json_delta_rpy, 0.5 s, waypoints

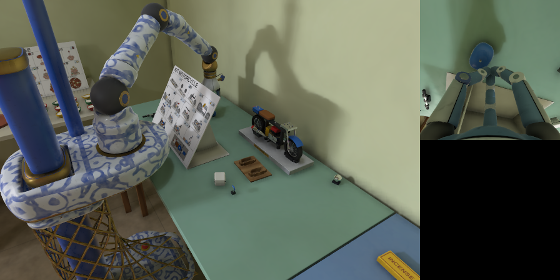R 546 259 70, 0 0 -100, -18 -98 -1, 0, tips 0 -6 147, 7 4 147, -6 5 147. Base. Camera -49 -832 674, 40 74 -54, 87 -49 -3

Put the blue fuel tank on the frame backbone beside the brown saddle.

{"arm": {"position": {"x": -0.5, "y": 2.0, "z": -4.4}, "rotation": {"roll": -0.2, "pitch": 0.0, "yaw": -0.9}, "grip": 0.07, "thumb": {"thumb_x": 0.0, "thumb_y": -7.0, "thumb_z": -1.0}, "index": {"index_x": 5.5, "index_y": 3.5, "index_z": 0.0}, "middle": {"middle_x": -6.0, "middle_y": 3.0, "middle_z": 0.0}}}
